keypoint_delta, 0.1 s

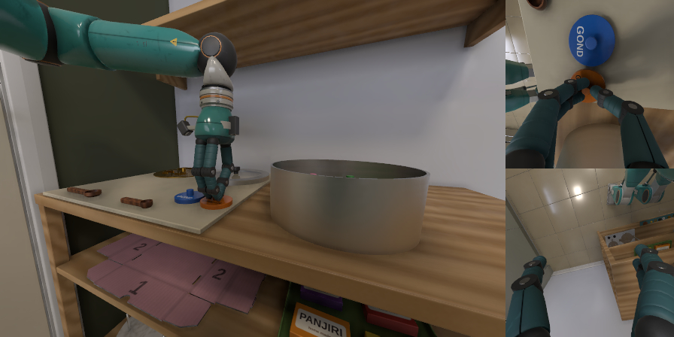R 388 -101 -170, 0 100 0, -82 -1 57, 126, tips 0 -75 146, 12 74 147, -12 74 147. L -67 87 309, -1 100 -5, 36 6 93, 4, tips 0 9 146, 12 -9 148, -12 -14 147. Base. Head 34 9. Camera 120, 0 15 99, 100 0 0

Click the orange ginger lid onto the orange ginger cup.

R500500500 L500502501498499495501500503t500486493i500511494m500513495 B500500500
